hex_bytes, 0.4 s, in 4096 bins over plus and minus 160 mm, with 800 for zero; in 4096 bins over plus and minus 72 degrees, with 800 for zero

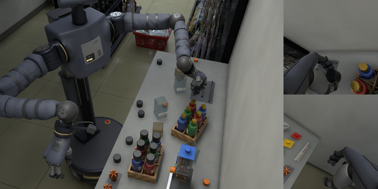R -264 836 463, 0 100 0, -36 0 -93, 38, tips 15 20 125, 23 74 125, 6 74 125, -10 40 66, -22 39 60. L 319 929 995, 1 100 1, -90 1 -43, 32, tips 15 -23 124, 24 -69 125, 6 -69 125, -10 -43 56, -22 -42 51. Base. Camera 1927, 1 70 71, 100 -2 0

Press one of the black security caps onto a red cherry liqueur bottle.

8008008008008008009AE8008008008008008008008008008008008008008008009C49C881B7FB80386DD31800800800800800800800800800800800800800800800800800800
